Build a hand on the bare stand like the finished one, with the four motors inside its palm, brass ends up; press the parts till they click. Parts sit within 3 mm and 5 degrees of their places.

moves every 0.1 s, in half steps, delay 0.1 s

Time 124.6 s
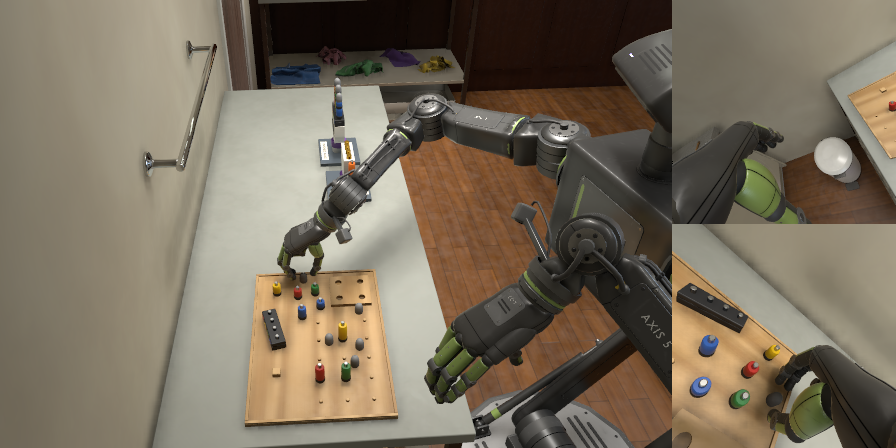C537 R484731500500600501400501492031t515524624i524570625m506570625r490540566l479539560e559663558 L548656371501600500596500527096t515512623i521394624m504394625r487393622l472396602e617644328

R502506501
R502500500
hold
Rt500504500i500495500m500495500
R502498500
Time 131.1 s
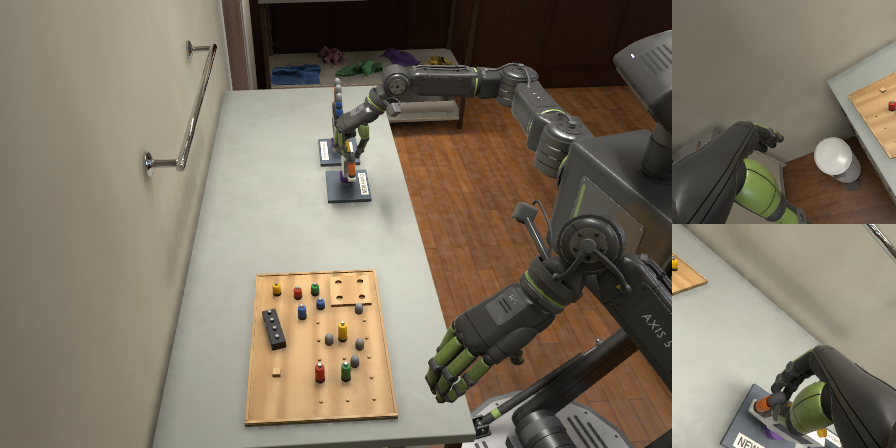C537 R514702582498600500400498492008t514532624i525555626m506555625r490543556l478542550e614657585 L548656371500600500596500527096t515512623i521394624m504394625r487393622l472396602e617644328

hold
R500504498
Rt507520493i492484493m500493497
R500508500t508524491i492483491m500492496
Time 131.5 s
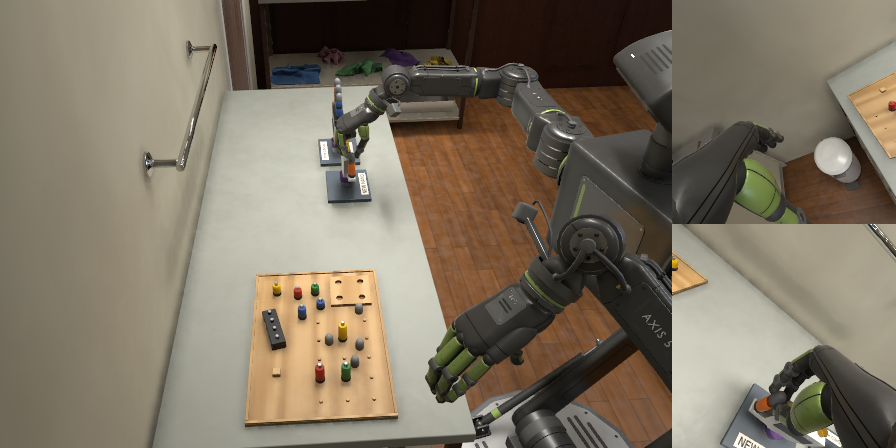C537 R514702582498600500400498492006t512533624i527553625m506555625r490543556l478542550e614657585 L548656371500600500596500527096t515512623i521394624m504394625r487393622l472396602e617644328

R502516501m500491496
R503522503i498481491m500493496
R503528503t508526490i496481491
R503534505
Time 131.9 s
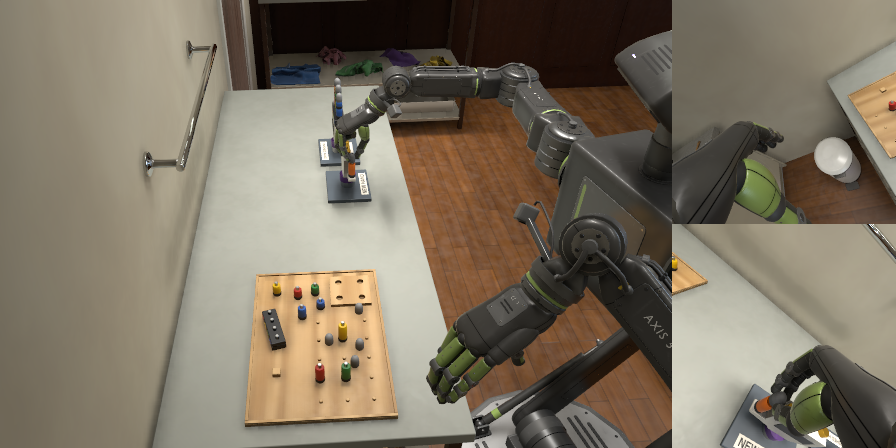C537 R514703582497600500400497492007t513532624i525555625m506554625r490543556l478542550e614657585 L549656371500600500596500527096t515512623i521394624m504394625r487393622l472396602e617644328

R504538507t505526490i497486494m499490494
R504538507
hold
R503528503
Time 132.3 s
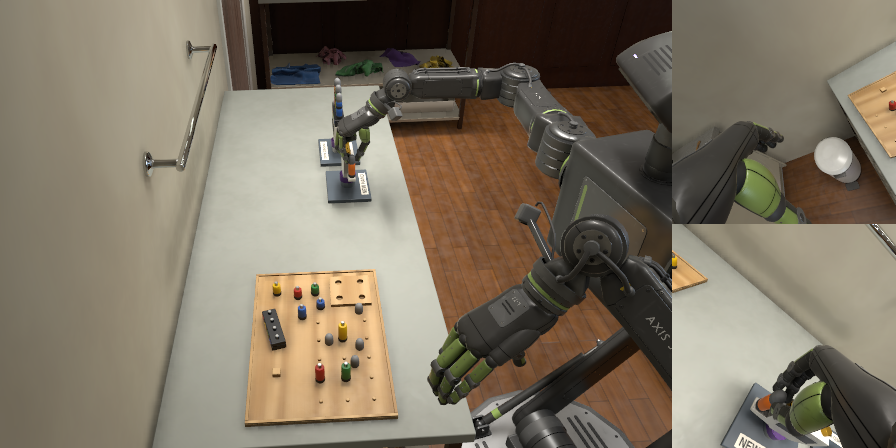C537 R514705582496600500400496492006t515533624i523558626m505552623r490543556l478542550e614657585 L549656371500600500596500527096t515512623i521394624m504394625r487393622l472396602e617644328

R500516502
R498502499t504523491i496482493m501496499
R499492496
R499490496
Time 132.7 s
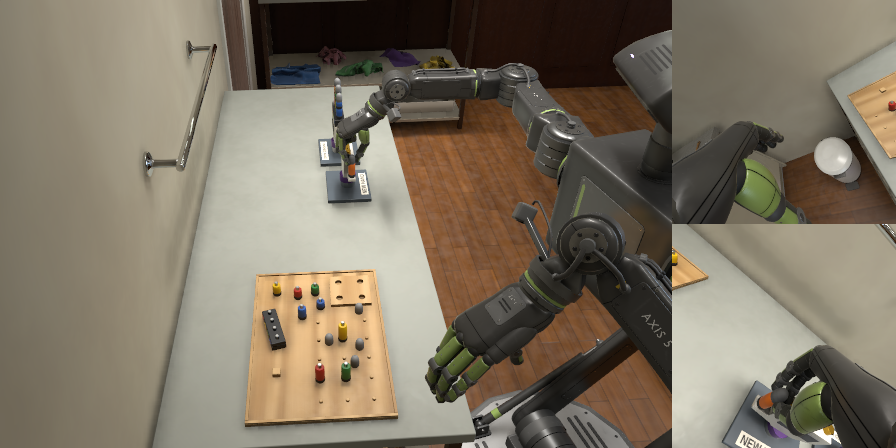C537 R514706583498600500400498492003t514535623i525558626m505548621r490543556l478542550e614657585 L548656372500600500596500527096t515512623i521394624m504394625r487393622l472396602e617644328

Rt504520492i495484494m500498499
Rt505522492i495483494m500497499
Rt505524490i495482493
hold
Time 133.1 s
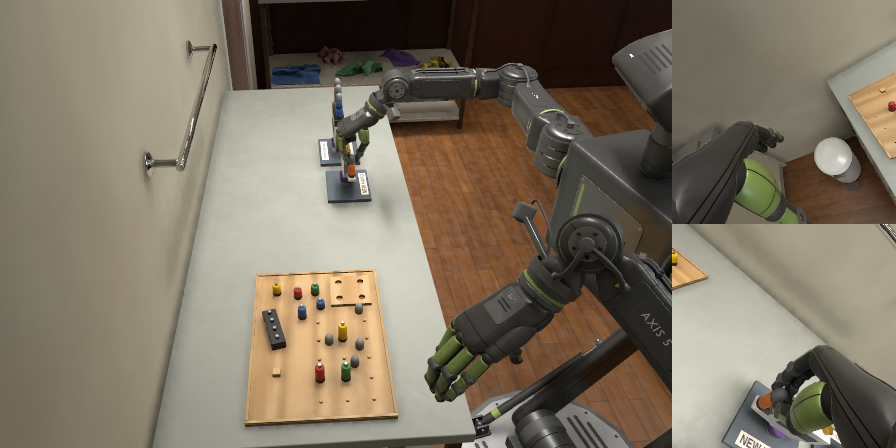C537 R514706583498600500400498492004t514534624i525558627m506549622r490543556l478542550e614657585 L548656372500600500596500527096t515512623i521394624m504394625r487393622l472396602e617644328

hold
R499494494
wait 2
Rt503513496i498491497m500498499
Rt500500499i500499500m500499500
Rt500498500i500502500m500502500
Rt500496500i500504500m500505500
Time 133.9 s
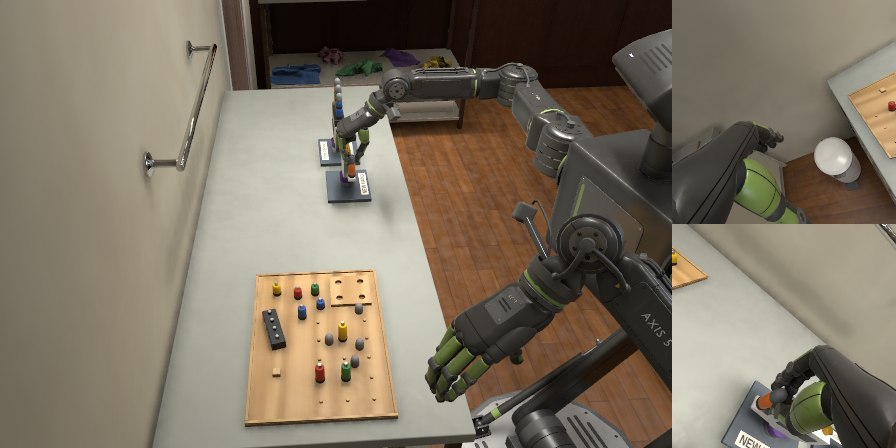C537 R514705583498600500400498492006t514533624i525558627m506548622r490543556l478542550e614657585 L548656372500600500596500527096t515512623i521394624m504394625r487393622l472396602e617644328

Rt500491500i499513499m500516501r500499502l500499501
Rt501488500i499513498m500522502r500498506l501498505
Rt501494501i499508499m500522503r500499504l500498504
Rt501500500i499501499m500509502r500499503l501498506
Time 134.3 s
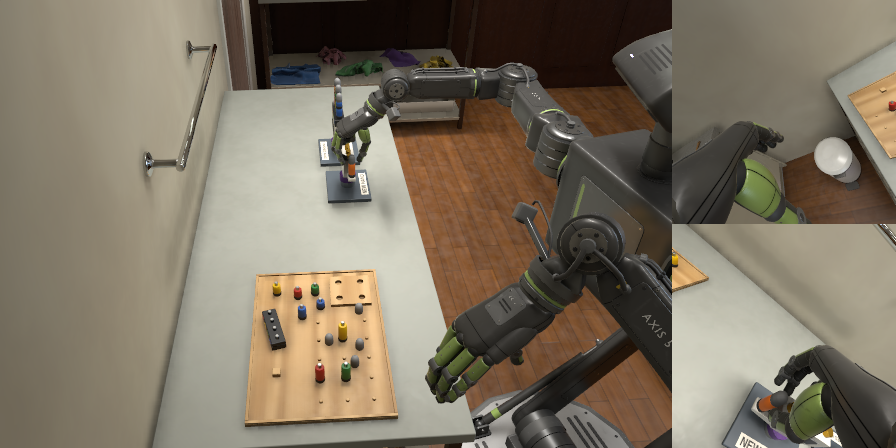C537 R514705582498600500400498492030t514523624i524570626m506566623r490541559l478540553e614657585 L548656371500600500596500527096t515512623i521394624m504394625r487393622l472396602e617644328

Rt500503500m500500501r500499505
Rt500502500l501500504
Ri500499500r500500504l500500502
Rr500500502l500500502
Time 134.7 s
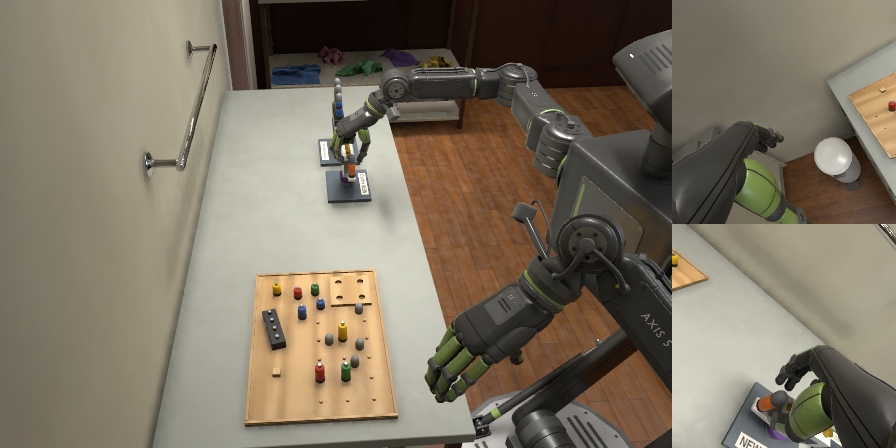C537 R514705582498600500400498492030t515524624i524569625m506569625r490540564l479539558e614657585 L548656372500600500596500527096t515512623i521394624m504394625r487393622l472396602e617644328

hold
R501490498
R501476498
R497462486
R492450467500498500500
